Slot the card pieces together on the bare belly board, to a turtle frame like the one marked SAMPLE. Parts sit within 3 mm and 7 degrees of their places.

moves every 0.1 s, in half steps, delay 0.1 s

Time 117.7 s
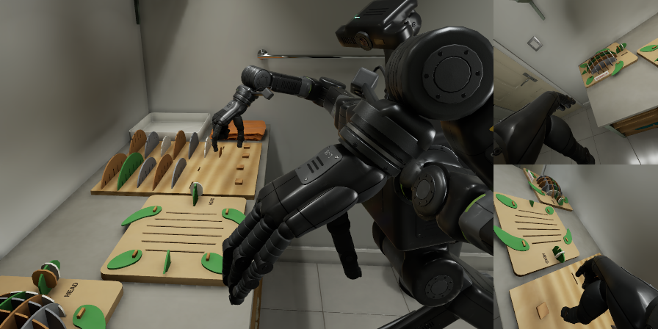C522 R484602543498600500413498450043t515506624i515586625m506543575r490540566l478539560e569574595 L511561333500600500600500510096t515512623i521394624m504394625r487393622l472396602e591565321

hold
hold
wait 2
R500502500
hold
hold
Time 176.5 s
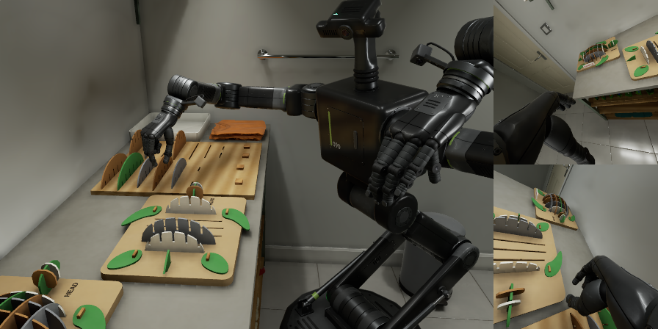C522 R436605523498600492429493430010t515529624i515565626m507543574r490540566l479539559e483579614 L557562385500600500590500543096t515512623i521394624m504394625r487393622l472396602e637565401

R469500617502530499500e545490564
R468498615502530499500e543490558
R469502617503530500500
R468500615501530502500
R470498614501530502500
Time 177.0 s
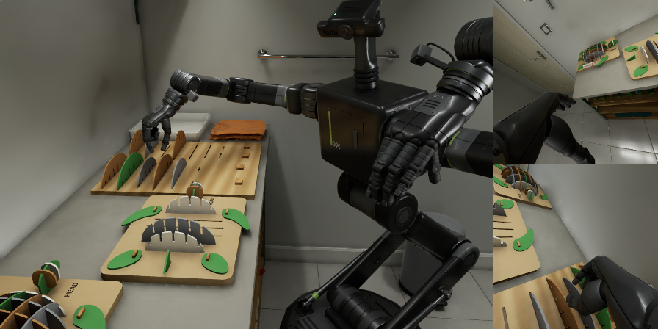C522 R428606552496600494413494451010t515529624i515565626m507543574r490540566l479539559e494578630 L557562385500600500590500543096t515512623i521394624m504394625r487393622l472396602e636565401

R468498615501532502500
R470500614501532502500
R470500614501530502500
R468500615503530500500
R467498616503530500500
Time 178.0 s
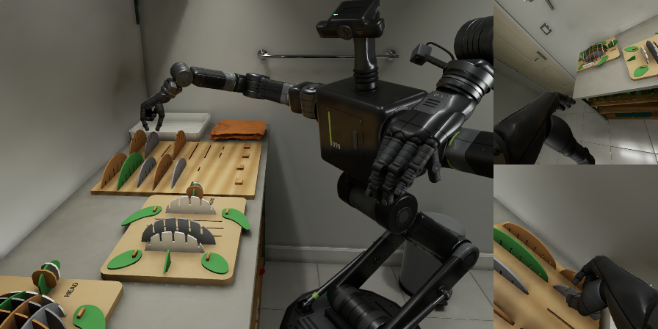C522 R411606609493600498400493501010t515529624i515565626m507543574r490540566l479539559e508577643 L557561385500600500590500543096t515512623i521394624m504394625r487393622l472396602e636565401

R477518584501522502500
R486532552503514500500
R495526524
R500512507
hold
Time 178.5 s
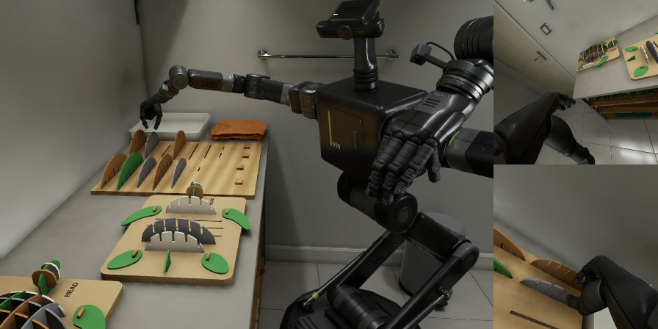C522 R406611627492600501402492517010t515529624i515565626m507543574r490540566l479539559e509577644 L557561385500600500590500543096t515512623i521394624m504394625r487393622l472396602e636565401

R500498497500500500500
hold
hold
hold
hold
hold
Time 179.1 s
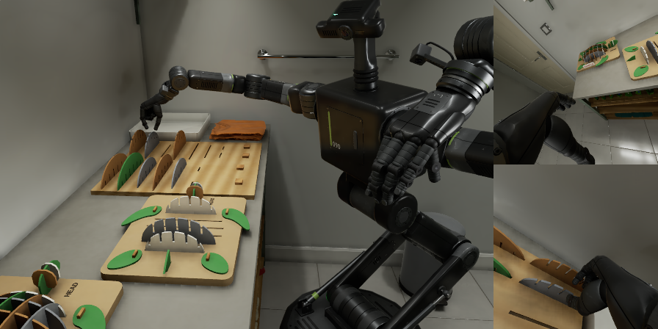C522 R406612627492600501402492517010t515529624i515565626m507543574r490540566l479539559e509577644 L557561385500600500590500543096t515512623i521394624m504394625r487393622l472396602e636565401

hold
hold
R500498497
R502498496
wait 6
R498512501t500506500i501493500
R498526501498500501500
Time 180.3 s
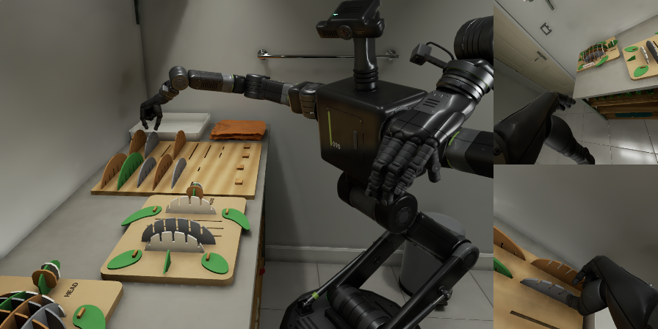C522 R406612626492600501402492517009t515530625i515564626m507543574r490540566l479539559e509577644 L557561385500600500590500543096t515512623i521394624m504394625r487393622l472396602e636565401

R498534501i501492500
R501530502t500505500i500492500
R500524500t500505500i501493499
R500516500t500505500i501494499
Rt500502500i500498500
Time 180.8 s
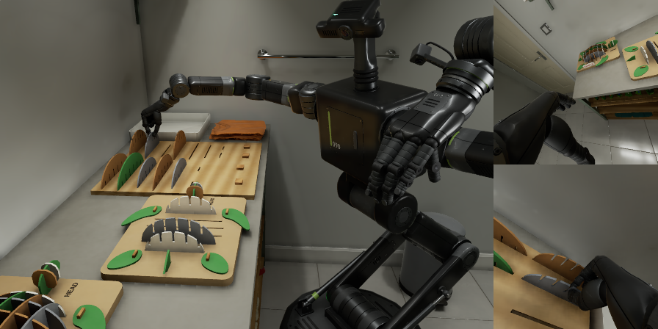C522 R406619627491600501402491517000t515537625i516553626m507543574r490540566l479539559e510578644 L557561385500600500590500543096t515512623i521394624m504394625r487393622l472396602e636565401

R502502499t501504498i501494498m500500499r500500499l500500499
Rm500500497r500500497l500500498
Rt501507498i501493498
Rt501508498i501496499m500500497r500500497l501500497
R500496500m500500497r500501498l501501498
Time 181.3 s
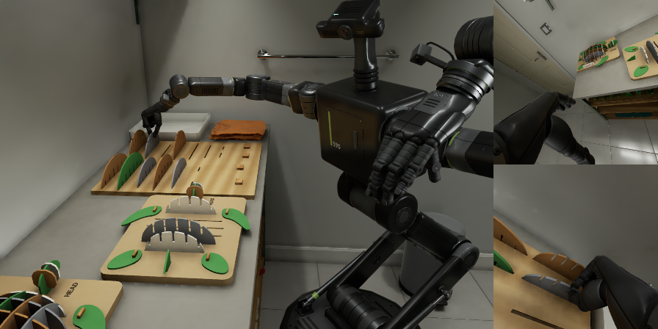C522 R406619627491600501402491517000t515536625i517550625m507543572r490540563l478539557e510578644 L557561385500600500590500543096t515512623i521394624m504394625r487393622l472396602e636565401

R500474500
R500446497e497488500
R505414489500498500500
R509398476500494500500
R519402451500484500500
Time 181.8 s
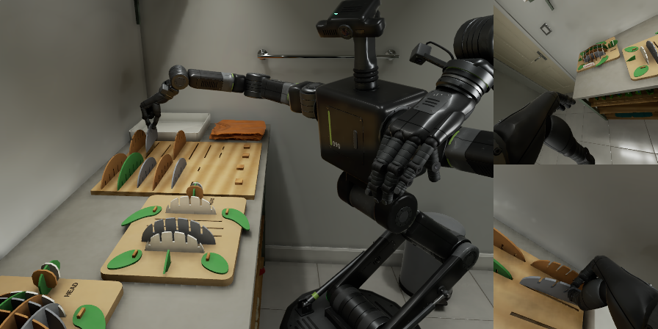C522 R406608625491600500402491516000t515537625i517551626m507543569r491541561l479540555e509576644 L557561385500600500590500543096t515512623i521394624m504394625r487393622l472396602e637565401

R525420429501476502500
R534446408503470500500
R537470396503468500500
R540488389500464500500
R541496388500464500500
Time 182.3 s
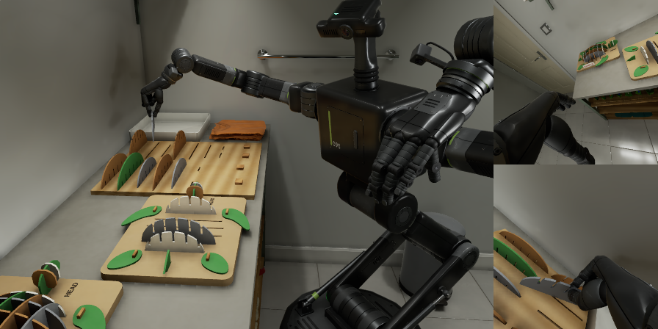C522 R414593605490600500401490494000t515537625i517551626m507543569r491541561l479540555e507575642 L557561385500600500590500543096t515512623i521394624m504394625r487393622l472396602e637565401

R541500388500464500500
R541500388500464500500e485498489
R540500389500464500500e477496482
R540498389500464500500e475498479
R540498389500464500500t502507498m500500499r499500499l500500499e467500472
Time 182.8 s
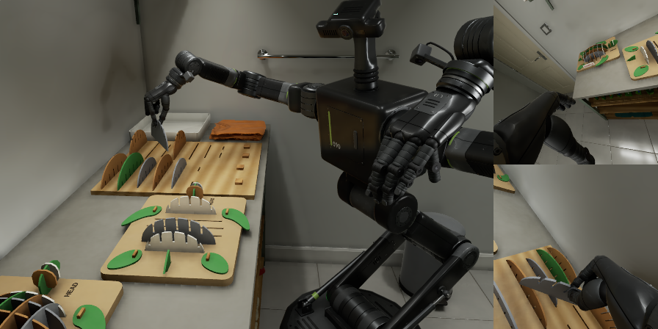C522 R425594574490600498408490461000t515537625i517551626m507543569r491541561l479540555e503575639 L557561385500600500590500543096t515512623i521394624m504394625r487393622l472396602e636565401

R540498389500464500500
R541500388500464500500
R541498390501464502500
R541498390501464502500
R541498388500464500500
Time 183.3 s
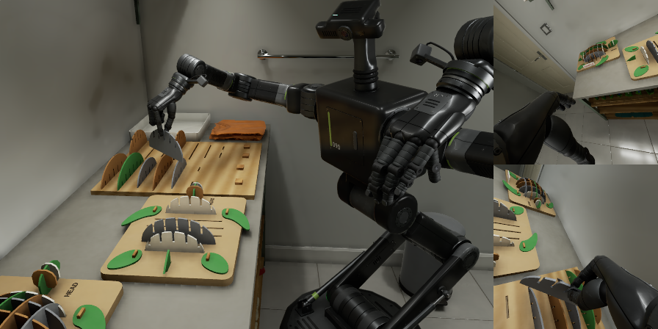C522 R434594550491599496423490437000t515537625i517552626m507543568r490541560l479540555e495575632 L557561385500600500590500543096t515512623i521394624m504394625r487393622l472396602e636565401

R540500389500464500500
R541500390498464501500e460500442
R541500390498464501500e461496437
R539498392501464502500e460496425
R540498389501464502500e461498420
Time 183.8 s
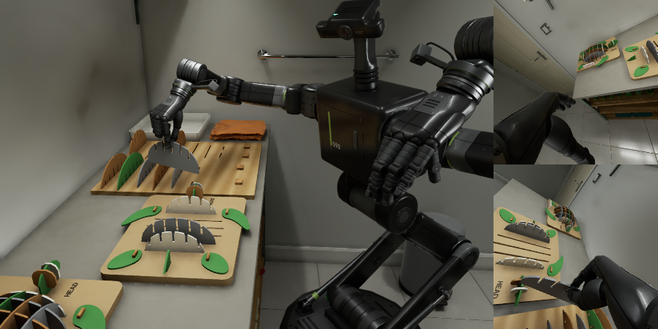C522 R444594522491599494445490417000t515537625i517552626m507543568r490541560l479540555e484575617 L557561385500600500590500543096t515512623i521394624m504394625r487393622l472396602e636565401

R541498390500464500500
R541502390500466500500
R539508394498466501500
R536532404498468501500
R530556423500474500500
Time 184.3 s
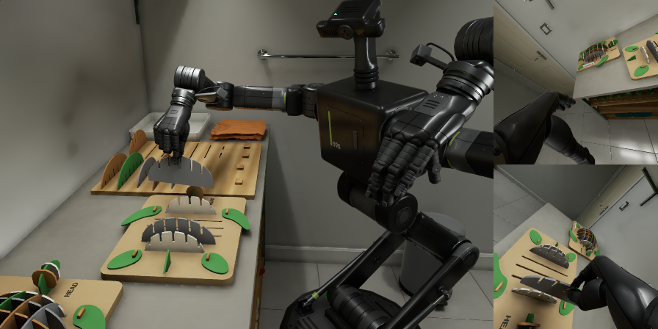C522 R454595494493599492473491404000t515537625i517552626m507543568r490541560l479540555e476576596 L557562385500600500590500543096t515512623i521394624m504394625r487393622l472396602e637565401

R519568451501484502500e495530466
R511564477498492501500e499526488
R504540495
hold
hold
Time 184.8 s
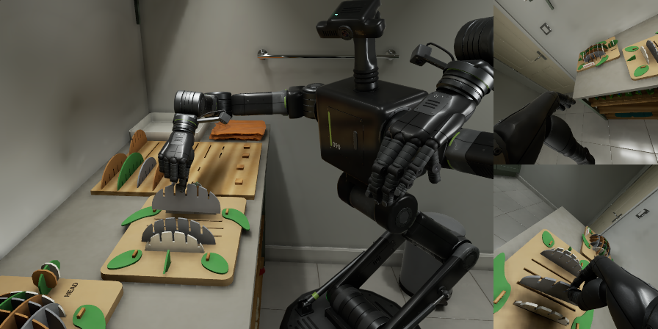C522 R457609485494599492483491402000t515537625i517552626m507543568r490541560l479540555e475582587 L557562385500600500590500543096t515512623i521394624m504394625r487393622l472396602e636565401

hold
hold
hold
R501498504
R500498507
hold
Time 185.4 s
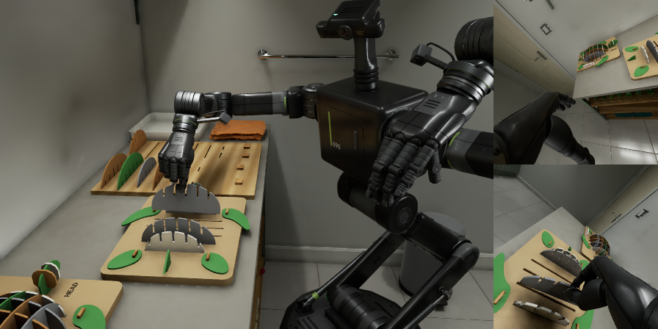C522 R457609485493599492483491402000t515537625i517552626m507543568r490541560l479540555e475582588 L557562385500600500590500543096t515512623i521394624m504394625r487393622l472396602e637565401

hold
hold
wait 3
R501506502502504499500
R502514499502510499500
R502518499
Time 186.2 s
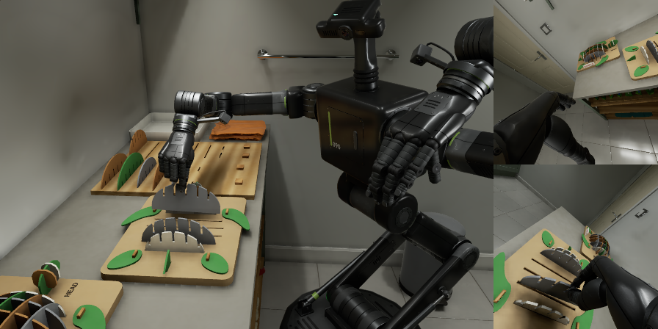C522 R457609485494599492482491402000t515537625i517552626m507543568r490541560l479540555e475582588 L557562385500600500590500543096t515512623i521394624m504394625r487393622l472396602e636565401

R501516502
R502514503
R502512503
R501510502
R501510502
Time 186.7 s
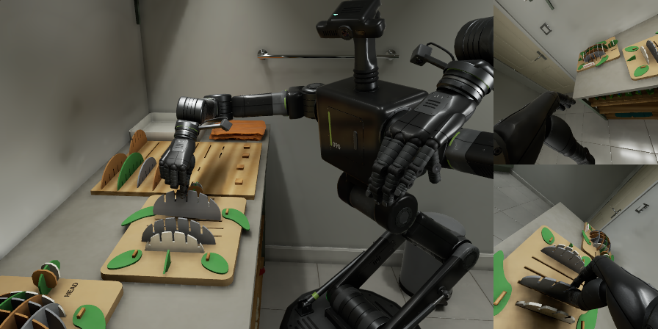C522 R457614485494600493479491403000t515537625i517552626m507543568r490541560l479540555e475584588 L557562385500600500590500543096t515512623i521394624m504394625r487393622l472396602e636565401

R504506502
R507504502
R502504503499500496500
R495510504498500491500
R492514503498500491500
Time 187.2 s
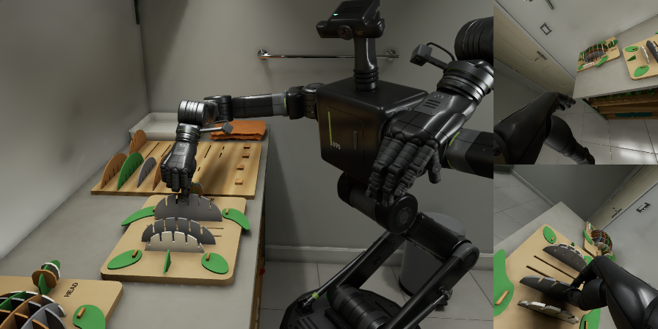C522 R458616485495600493478492403000t515537625i517552626m507543568r490541560l479540555e475585588 L557562385500600500590500543096t515512623i521394624m504394625r487393622l472396602e636565401

R495514504501500494500
R500508503500500497500
hold
hold
hold
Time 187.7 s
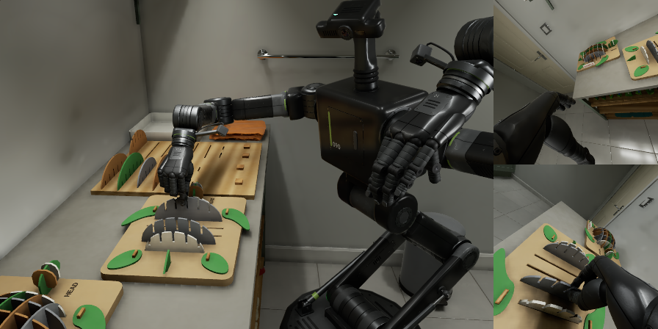C522 R457619485499600492478492403000t515537625i517552626m507543568r490541560l479540555e475587588 L557562385500600500590500543096t515512623i521394624m504394625r487393622l472396602e636565401

hold
R500500503t501504499i500498499
Rt500499500i500501500
hold
Rt500499500i500503501
R501498502t500499500i499504501
R501492502t500498500i499505501
R501470502t500492499i498512499m500500502r500500502l500500502
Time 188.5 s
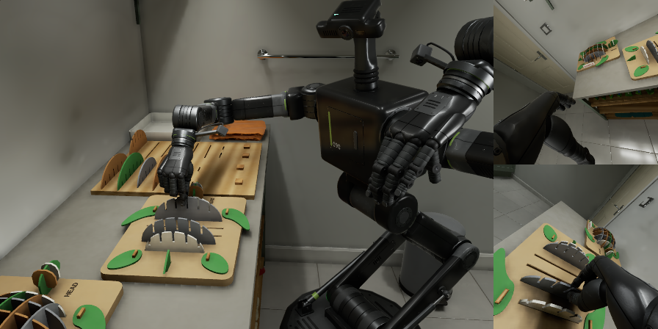C522 R457619485499600493478493403000t515534625i517553626m507543568r490541560l479540555e475587588 L557562385500600500590500543096t515512623i521394624m504394625r487393622l472396602e636565401

R500448507500502500500i498514500m500500504r500499503
R496438535500510500500t500496499m500500505
R491446569500520500500i499504499m500500502r500499503l500500502
R485464601498530501500m500500502r500500502e520478587
R483484612498534501500t500501501i500499500r500500502e528484599
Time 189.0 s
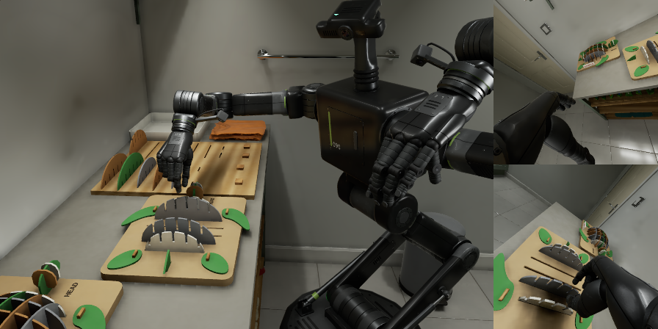C522 R456609491499600493472493404011t515528624i515565626m507543573r490540564l478540557e475583593 L557562385500600500590500543096t515512623i521394624m504394625r487393622l472396602e636565401

R482494620500536500500
R482496617502536499500r500500501l501499501
R482496617502538499500
R482496617500536500500
R482496620500536500500
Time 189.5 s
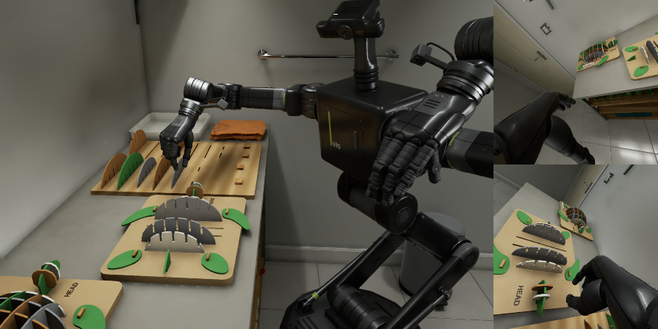C522 R451607522496600493441492419010t515529625i515565626m507543574r490540566l479539559e487580621 L557562385500600500590500543096t515512623i521394624m504394625r487393622l472396602e636565401

R482496620500536500500l500500501
R483496619500538500500
R482496617502538499500
R482496617502536499500
R480496619501536502500
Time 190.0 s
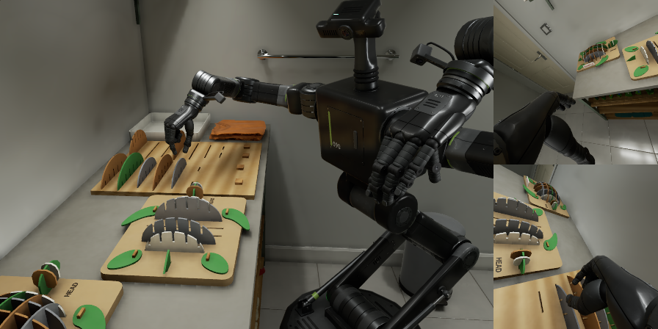C522 R446606551494600494419492442010t515529625i515565626m507543574r490540566l479539560e503578639 L557561385500600500590500543096t515512623i521394624m504394625r487393622l472396602e637565401

R480496619501536502500
R482496617500536500500
R482496617500538500500
R481496616500538500500
R481496616502536499500
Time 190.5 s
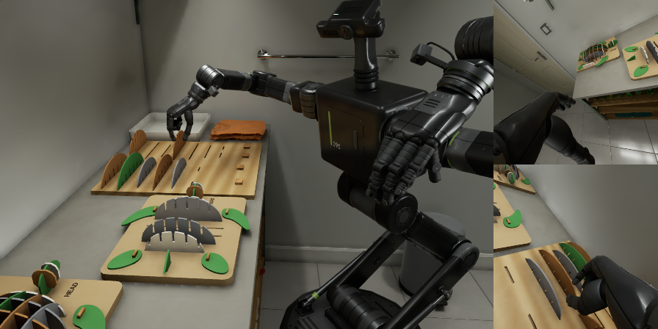C522 R441605577492600496406491466010t515529625i515565626m507543574r490540566l479539560e516575648 L557561385500600500590500543096t515512623i521394624m504394625r487393622l472396602e636565401

R481496616502536499500
R479498617501536502500e544496520
R481498616501536502500
R481496616500536500500
R483500612502536499500
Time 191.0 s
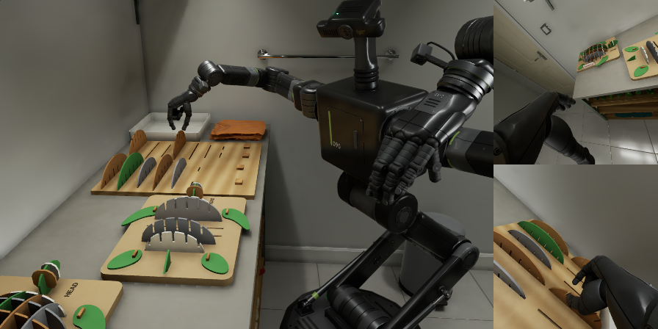C522 R436605609491600499400491500010t515529625i515565626m507543574r490540566l479539560e529572654 L558561385500600500590500543096t515512623i521394624m504394625r487393622l472396602e637565401

R486516585501528502500
R490532554501518502500
R496528525
hold
R499500498
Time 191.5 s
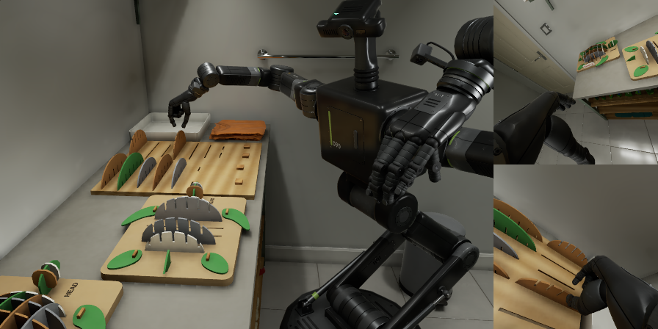C522 R434609625491600501402491517010t515529625i515565626m507543574r490540566l479539560e532571655 L557561385500600500590500543096t515512623i521394624m504394625r487393622l472396602e636565401

hold
hold
hold
hold
R499500496
hold
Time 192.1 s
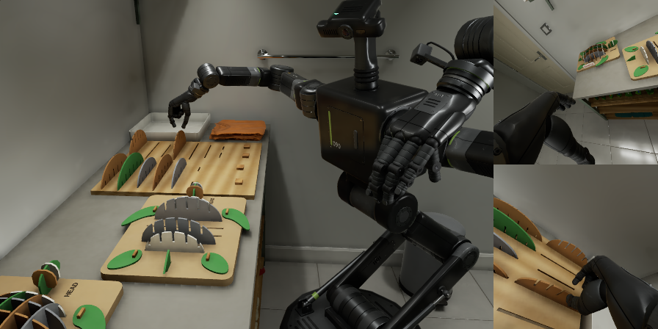C522 R433609625491600501402491517010t515529625i515565626m507543574r490540566l479539560e532571655 L557561385500600500590500543096t515512623i521394624m504394625r487393622l472396602e637565401

hold
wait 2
R499498498500502500500
hold
hold
R500500500
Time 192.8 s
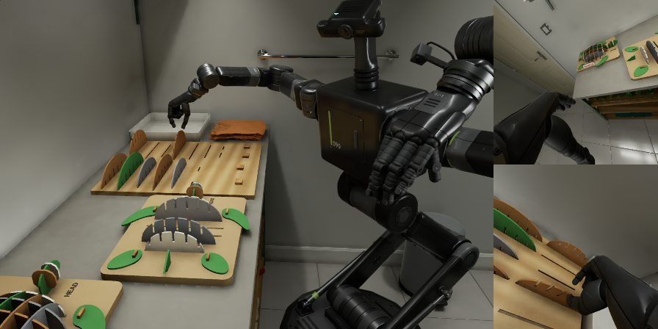C522 R433610624491600501402491517010t515529625i515565626m507543574r490540566l479539560e532571655 L557561385500600500590500543096t515512623i521394624m504394625r487393622l472396602e637565401

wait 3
R500514500t500504500i500496500
R501528502t500506500i500494500
R501536502t500506500i501494500
R500532500t500506500i501493500
R500524500t500506500i501494500
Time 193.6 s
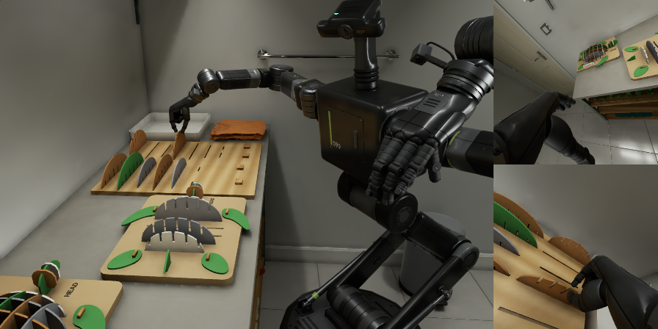C522 R433615624491600501402491517001t515534625i516559626m507543574r490540566l479539560e533571655 L557561385500600500590500543096t515512623i521394624m504394625r487393622l472396602e637565401

R500516500t500506500i501493500
R500508500t500506499i501495499
Rt500504498i500495498l500500499
Rt501504498i501494498m500500498r500501498l500500498
Rm500500497r500500497l501500497
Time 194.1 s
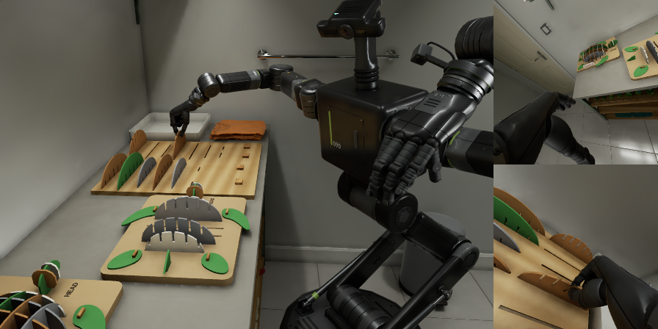C522 R434618624491600501402491517000t515539625i516554626m507543574r490540566l478539559e533571655 L558561385500600500590500543096t515512623i521394624m504394625r487393622l472396602e637565401

Ri501495498m500500497r500500497
R499496498m500500497r500500497l501500498
R499476498
R499448498500498500500
R501420487500496500500m500500499r500501499l500501499
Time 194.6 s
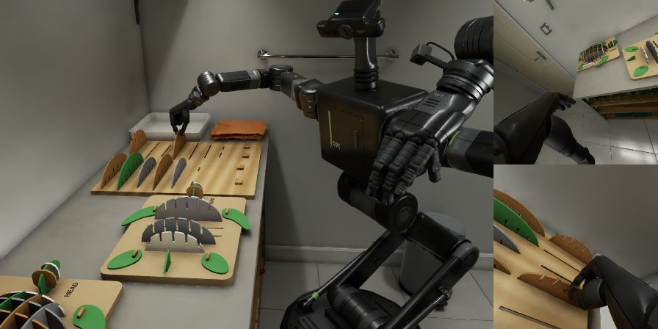C522 R433615624491600501402491517000t515538624i517554625m507543569r490540562l479540556e532571655 L557561385500600500590500543096t515512623i521394624m504394625r487393622l472396602e637565401

R503406470500492500500
R508414440500484500500
R513436416502476499500
R515462395502470499500
R515480389500468500500
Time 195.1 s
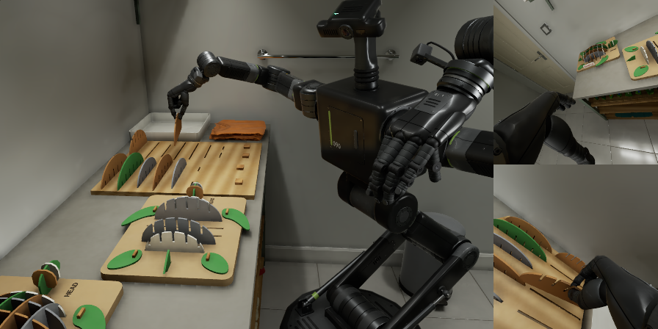C522 R435597611491600501401491505000t515538624i517554625m507543569r490541561l479541555e528572653 L558561385500600500590500543096t515512623i521394624m504394625r487393622l472396602e637565401

R516490384500466500500
R516494384500466500500
R516494384500466500500
R516494384500466500500
R516492384501466502500
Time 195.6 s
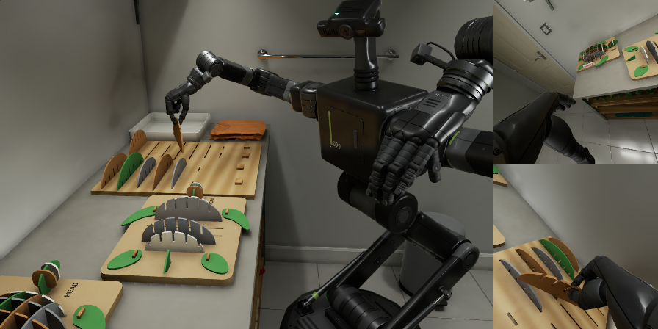C522 R439595583491600499403491476000t515538624i517554625m507543569r490541561l479541555e516574648 L557561385500600500590500543096t515512623i521394624m504394625r487393622l472396602e637565401

R516492387501466502500e436504457
R517492385500466500500e437500452
R516490387500468500500e436500447
R516492384500466500500e435502439
R516494387500466500500
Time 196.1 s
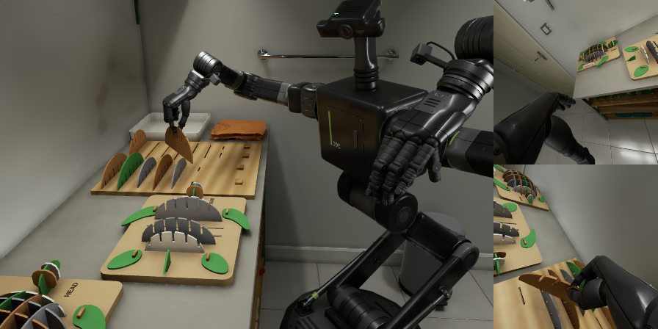C522 R444593551491600497416491447000t515538624i517554625m507543569r490541561l479541555e497576634 L557562385500600500590500543096t515512623i521394624m504394625r487393622l472396602e637565401

R517490385498466501500
R517492385498468501500
R516492387501468502500
R516492387501466502500e450494415
R517492385500466500500
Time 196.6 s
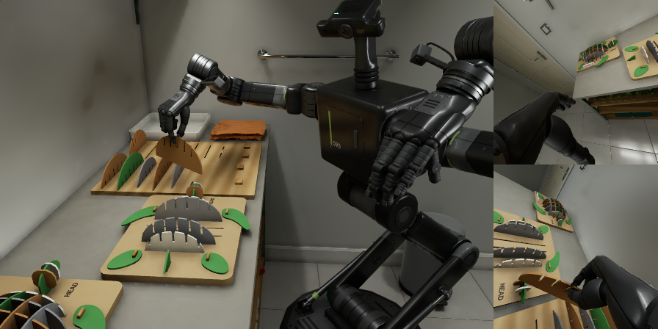C522 R448591525492600496432491427000t515538624i517554625m507543569r490541561l479541555e485576618 L557562385500600500590500543096t515512623i521394624m504394625r487393622l472396602e637565401

R519490387498468501500
R519492387498468501500
R517492388500466503500
R517492388498466501500
R517492388498466501500e484490400
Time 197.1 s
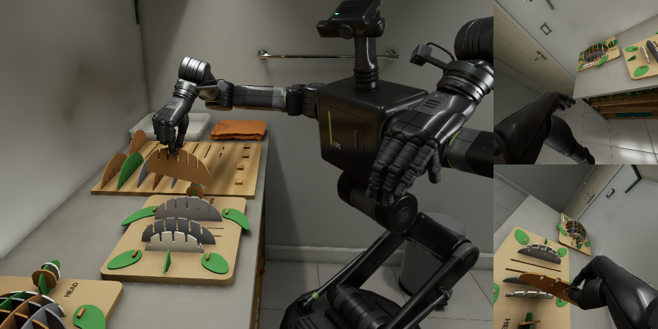C522 R452590496493600494456491411000t515538624i517554625m507543569r490541561l479541555e476575595 L557562385500600500590500543096t515512623i521394624m504394625r487393622l472396602e637565401

R517504391500468500500e491494403
R516520394500470503500e496502406
R515550412500474503500
R511574435498480501500
R507580462500488500500
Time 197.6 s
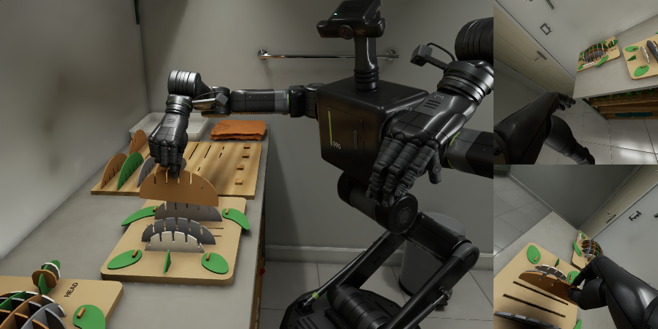C522 R456596471494600493480492402000t515538624i517554625m507543569r490541561l479541555e474576572 L557562385500600500590500543096t515512623i521394624m504394625r487393622l472396602e637565401

R504570485
R502542496498498501500
hold
hold
hold
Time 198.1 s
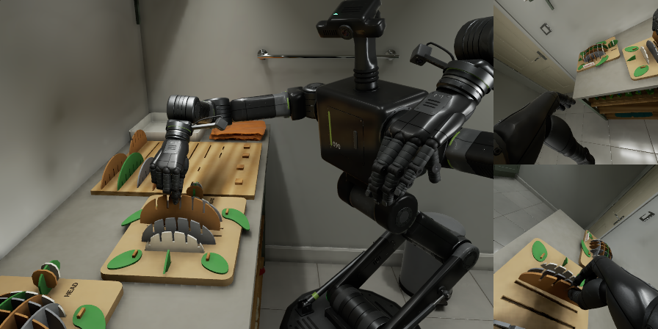C522 R456608467494600492484491402000t515538624i517554625m507543569r490541561l479541555e474583569 L557561385500600500590500543096t515512623i521394624m504394625r487393622l472396602e637565401

hold
R501498504
R502498506i500496499
R503496508
hold
